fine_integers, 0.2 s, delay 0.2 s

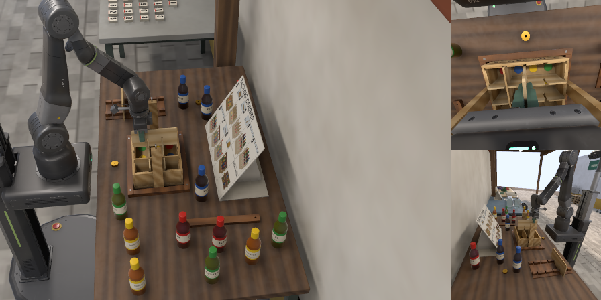R 377 49 152, 0 0 -100, -1 100 0, 5. Base. Camera 438 -1366 1500, 13 69 -71, 99 -14 4
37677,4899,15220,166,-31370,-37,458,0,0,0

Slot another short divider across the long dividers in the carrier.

37758,5022,15024,171,-31104,-52,0,10,3,-2
